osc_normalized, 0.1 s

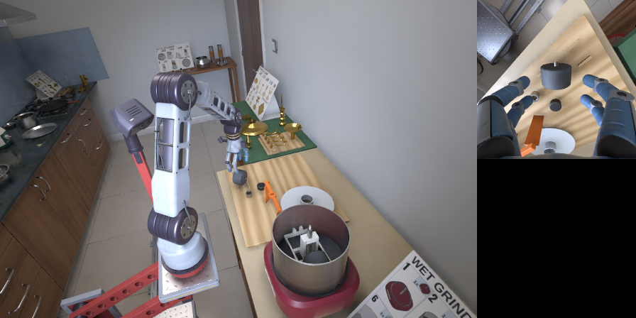R 593 358 129, 0 0 -100, 67 74 0, 83, tips 18 -49 146, 18 49 146, -18 49 146, -18 -49 147. Base. Camera 419 -671 870, 14 81 -56, 96 -25 -12

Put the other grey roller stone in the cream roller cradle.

[-0.003, 0.004, -0.019, 0.008, 0.002, 0.002, -0.32, 0.000, 0.000, 0.000, 0.000, 0.000, 0.000, 0.000, 0.000, 0.000, 0.000, 0.000, 0.000, 0.000, 0.000, 0.000]
